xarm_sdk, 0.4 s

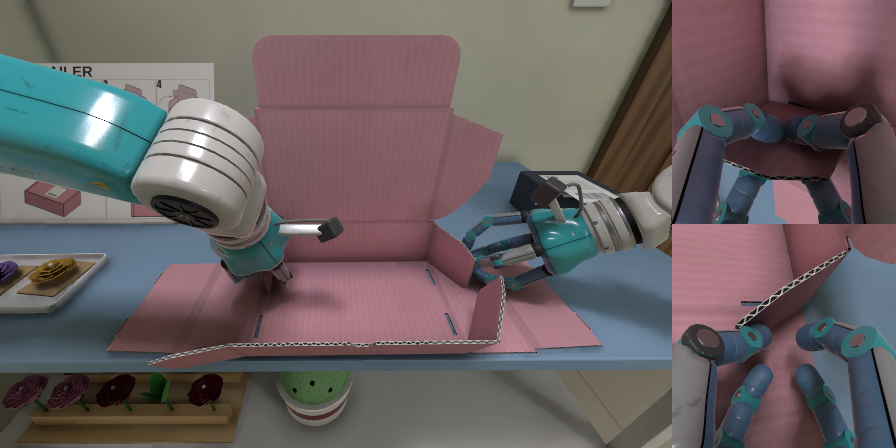R 477 -197 37, 33 74 -59, 77 -57 -29, 26, tips 0 -20 123, 19 0 123, 0 20 123, -20 0 123. L 470 95 40, 55 2 -83, -57 -72 -40, 5, tips 0 10 117, 10 0 117, 0 -8 116, -7 0 116. Base. Head 0 32. Camera 165 -1 289, 85 0 -53, 0 -100 0
right.set_servo_cartesian([476.8, -197.4, 37.1, -153.9, -49.0, 33.3])
right.set_gripper_position(175)
right.move_thumb(0.0, -19.7, 123.2)
right.move_index(19.5, 0.0, 122.7)
right.move_middle(0.0, 19.6, 123.0)
right.move_ring(-20.1, 0.0, 123.4)
left.set_servo_cartesian([469.8, 94.8, 39.6, -154.4, -22.5, -49.1])
left.set_gripper_position(31)
left.move_thumb(0.0, 9.7, 116.5)
left.move_index(9.9, 0.0, 116.5)
left.move_middle(0.0, -8.3, 116.0)
left.move_ring(-7.1, 0.0, 115.8)
base.move(0.0, 0.0, 0.0)
head.move(-0.1, 31.9)

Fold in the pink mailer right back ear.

right.set_servo_cartesian([468.0, -169.9, 45.9, -169.0, -32.4, 41.9])
right.set_gripper_position(179)
right.move_thumb(0.0, -20.2, 123.4)
right.move_index(19.8, 0.0, 122.8)
right.move_middle(0.0, 20.4, 122.8)
right.move_ring(-20.7, 0.0, 122.8)
left.set_servo_cartesian([468.2, 96.5, 28.3, -155.3, -21.9, -48.7])
left.set_gripper_position(1)
left.move_thumb(0.0, 0.5, 110.5)
left.move_index(-8.0, 0.0, 104.4)
left.move_middle(0.0, 7.7, 105.4)
left.move_ring(8.8, 0.0, 105.0)
base.move(-0.1, 0.0, 0.0)
